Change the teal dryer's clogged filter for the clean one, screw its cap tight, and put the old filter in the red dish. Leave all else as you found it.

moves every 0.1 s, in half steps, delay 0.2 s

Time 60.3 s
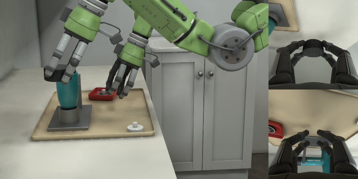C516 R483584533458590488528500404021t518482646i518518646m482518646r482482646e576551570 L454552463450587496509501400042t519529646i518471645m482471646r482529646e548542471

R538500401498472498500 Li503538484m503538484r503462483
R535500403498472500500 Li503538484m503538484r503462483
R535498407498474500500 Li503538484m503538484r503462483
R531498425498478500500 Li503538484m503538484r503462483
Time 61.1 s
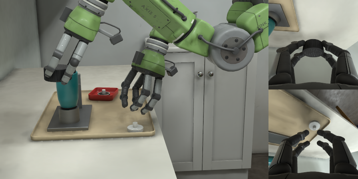C516 R495584498464590476556500417021t518482646i518518646m482518646r482482646e573551563 L454552463450587496509501400042t519529646i518471645m482471646r482529646e548542471

Li503538484m503538484r503462483
Li503538484m503538484r503462483
Lt499475491i503538484m503538484r503462483
Li503538484m503538484r503462483
R498504500 Li503538484m503538484r503462483
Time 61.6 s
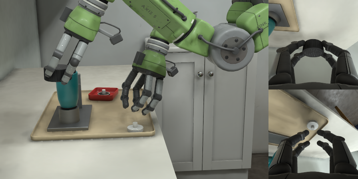C516 R495584498464590475557500418021t518482646i518518646m482518646r482482646e573551563 L454552463450587496509501400042t518529646i518471645m482471646r482529646e548542471

R496510498 Li503538484m503538484r503462483
R490518496 Li503538484m503538484r503462483
R488526494 Li503538484m503538484r503462483
R490528494 Li503538484m503538484r503462483
R492524496500498500500 Li503538484m503538484r503462483
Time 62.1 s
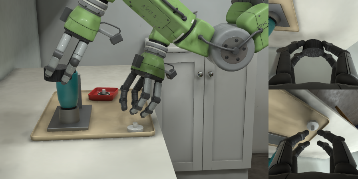C516 R494588497464590475557500418021t518482646i518518646m482518646r482482646e571551562 L454552463450587496509501400042t518529646i518471645m482471646r482529646e548542471

R496516498 Li503538484m503538484r503462483
R500510500500500500500t500502500i500498500m500498500r500502500 Li503538484m503538484r503462483
Rt500505500i500496500m500495500r500505500 Li503538484m503538484r503462483
Li503538484m503538484r503462483
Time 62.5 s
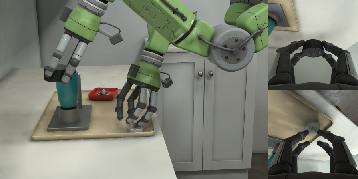C516 R492592496464590475558500418021t518482646i518518646m482518646r482482646e571552562 L454552463450587496509501400042t518529646i518471645m482471646r482529646e548542471

Rt500505500i500496500m500495500r500505500 Li503538484m503538484r503462483
Rt500504500i500496500m500495500r500505500 Li503538484m503538484r503462483
Ri500496500 Li503538484m503538484r503462483
Rt500502499i500497499m500497499r500503499 Li503538484m503538484r503462483
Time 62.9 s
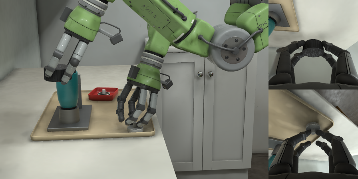C516 R492593496464590475557500418011t518487647i518514646m482513647r482487647e571552562 L454552463450587496509501400042t518529646i518471645m482471646r482529646e548542471

R502492502t500506497i500490496m500492496r500508496 Li503538484m503538484r503462483
R502484502t500511495i500485493m500487493r500513493 Li503538484m503538484r503462483
R502474500i500484493m500488494r500512494 Li503538484m503538484r503462483
R502470500t500511495i500484493 Li503538484m503538484r503462483
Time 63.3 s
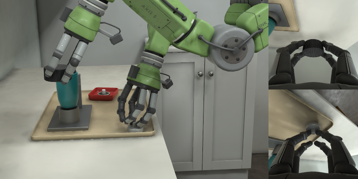C516 R492592496464590475557500418009t518488646i518513646m482507644r482493644e571552562 L454552463450587496509501400042t518529646i518471645m482471646r482529646e548542471

R502472500m500490496r500510496 Li503538484m503538484r503462483
R502480502t500507497i500489496m500495498r500505498 Li503538484m503538484r503462483
R502488502t500504499i500494498m500499500r500501500 Li503538484m503538484r503462483
Li503538484m503538484r503462483
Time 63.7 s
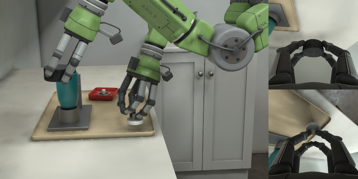C516 R492586496464590475557500418008t518489646i518512646m482506644r482494644e570551561 L454552463450587496509501400042t518529646i518471645m482471646r482529646e548542471

Rt500505498 Li503538484m503538484r503462483
Li503538484m503538484r503462483
R500498502 Li503538484m503538484r503462483
R492488504500502500500 Li503538484m503538484r503462483
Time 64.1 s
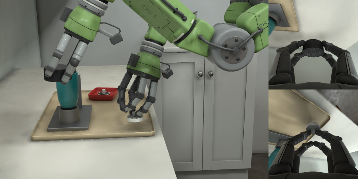C516 R492585496464590475557500418009t518488647i518513646m482507644r482493644e570550561 L454552463450587496509501400042t518529646i518471645m482471646r482529646e548542471

R480474507500504500500 Li503538484m503538484r503462483
R463456515500508500500 Li503538484m503538484r503462483
R449440520500512500500 Li503538484m503538484r503462483
R439430522500514500500 Li503538484m503538484r503462483
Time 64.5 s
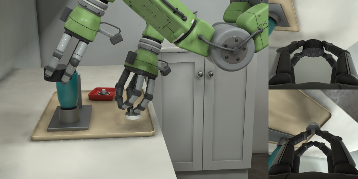C516 R489582497464590476555500417009t518488646i518513646m482507644r482493644e566549559 L454552463450587496509501400042t518529646i518471645m482471646r482529646e548542471

R437426524500514500500 Li503538484m503538484r503462483
R437424526502514500500e447454478 Li503538484m503538484r503462483e498502500
R435424526502514500500 Li503538484m503538484r503462483
R435426526500516500500 Li503538484m503538484r503462483
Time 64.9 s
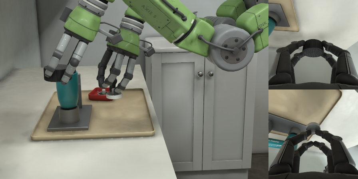C516 R475566502462590479547500412009t518488646i518513646m482507644r482493644e555541554 L454552463450587496509501400042t518529646i518471645m482471646r482529646e548542471

R435432526500516502500 Li503538484m503538484r503462483
R433448526500514502500 Li503538484m503538484r503462483
R433468526500512500500 Li503538484m503538484r503462483
R441488524500508500500i500492497m500497499r500503499 Li503538484m503538484r503462483
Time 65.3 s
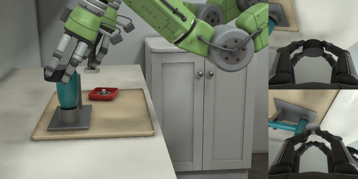C516 R460552507460590484536500407009t518488646i518513646m482507644r482493644e543531551 L454552463450587496509501400042t518529646i518471645m482471646r482529646e548542471

R453500520500504502500t500507497i500490496m500495498r500505498 Li503538484m503538484r503462483
R470504513i500489495m500494497r500506497 Li503538484m503538484r503462483
R484502509i500490496m500496498r500504498 Li503538484m503538484r503462483
R494500506t500505498i500493497m500498499r500502499 Li503538484m503538484r503462483
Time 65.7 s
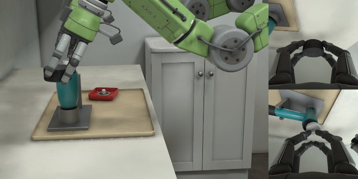C516 R447550512459590487531500405008t518489646i518513646m482506644r482494644e535527550 L453552463450587496509501400042t518529646i518471645m482471646r482529646e548542471

R500500502i500493498 Li503538484m503538484r503462483
Li503538484m503538484r503462483
Li503538484m503538484r503462483
Li503538484m503538484r503462483
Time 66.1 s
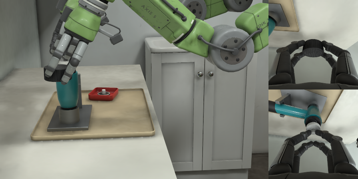C516 R446550513459590486532500405009t518489646i518513646m482507644r482493644e535527551 L454552463450587496509501400042t518529646i518471645m482471646r482529646e548542471

R504502502 Li503538484m503538484r503462483
R504508504 Li503538484m503538484r503462483
R502512504 Li503538484m503538484r503462483
R502514502 Li503538484m503538484r503462483
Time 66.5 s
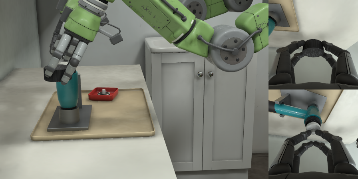C516 R446551513459590486532500405009t518489646i518513646m482507644r482493644e535528551 L454552463450587496509501400042t518529646i518471645m482471646r482529646e548542471

R502514502 Li503538484m503538484r503462483
R504514502 Li503538484m503538484r503462483
R504512502 Li503538484m503538484r503462483
R502508500 Li503538484m503538484r503462483
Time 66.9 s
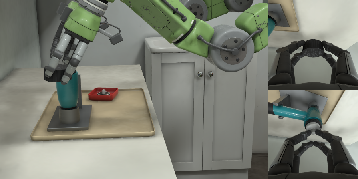C516 R446554513459590486532500405009t518489646i518513646m482507644r482493644e536529551 L454552463450587496509501400042t518529646i518471645m482471646r482529646e548542471

Li503538484m503538484r503462483
Li503538484m503538484r503462483
R502498502 Li503538484m503538484r503462483
Li503538484m503538484r503462483
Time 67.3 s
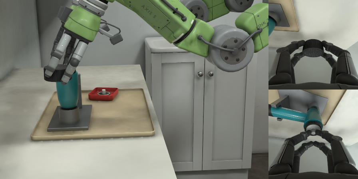C516 R446556513459590486532500405009t518489646i518513646m482507644r482493644e536530551 L454552463450587496509501400042t518529646i518471645m482471646r482529646e548542471

Li503538484m503538484r503462483
Li503538484m503538484r503462483
Li503538484m503538484r503462483
R504498502 Li503538484m503538484r503462483
Li503538484m503538484r503462483
R502498502 Li503538484m503538484r503462483
Li503538484m503538484r503462483
Li503538484m503538484r503462483
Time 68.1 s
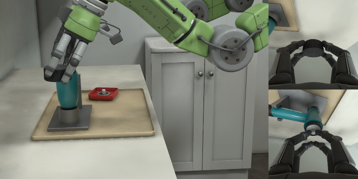C516 R446556513459590486532500405009t518489646i518513646m482507644r482493644e536530551 L454552463450587496509501400042t518529646i518471645m482471646r482529646e548542471

Rt500502500i500496499m500499500r500501500 Li503538484m503538484r503462483
Rt500501500i500499500m500499500r500501500 Li503538484m503538484r503462483
Rt500499500i500501500m500501500r500499500 Li503538484m503538484r503462483
Rt500499500i500502500m500502500r500498500 Li503538484m503538484r503462483
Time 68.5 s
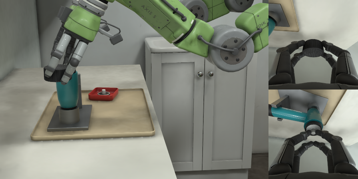C516 R446556513459590486532500405010t518488647i518514647m482507645r482493645e536530551 L454552463450587496509501400042t518529646i518471645m482471646r482529646e548542471

Rt500498500i500502500m500503500r500497500 Li503538484m503538484r503462483
Rt500497500i500503500m500503500r500497500 Li503538484m503538484r503462483
R502494502t500495500i500504500m500507501r500493501 Li503538484m503538484r503462483
R502486502m500507501r500493501 Li503538484m503538484r503462483
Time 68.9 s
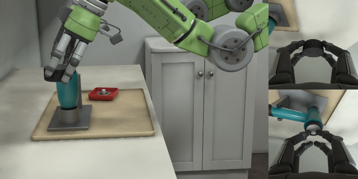C516 R446556513459590486532500405014t518486647i518516647m482510645r482490645e536530551 L454552463450587496509501400042t518529646i518471645m482471646r482529646e548542471

R504478512500502502500i500501500m500506502r500494502 Li503538484m503538484r503462483
R507470526500504502500m500504501r500496501 Li503538484m503538484r503462483
R514468551500506500500 Li503538484m503538484r503462483
R517470577500510500500 Li503538484m503538484r503462483
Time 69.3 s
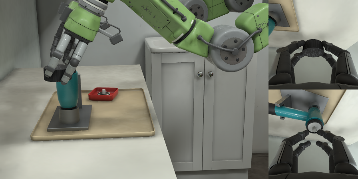C516 R446551516458590487530500405021t518482647i518518647m482517646r482483646e536529552 L454552463450587496509501400042t518529646i518471645m482471646r482529646e548542471

R521476593500514500500m500501500r500499500 L502498506500498500500i503538484m503538484r503462483
R522480603500514498500 L502498512500492500500i503538484m503538484r503462483
R522486605500514498500t500495500i500505500m500505500r500495500 L501498522498484500500i503538484m503538484r503462483
R522494605500516498500t500489500i500511500m500511500r500489500 L499496534498476500500i503538484m503538484r503462483
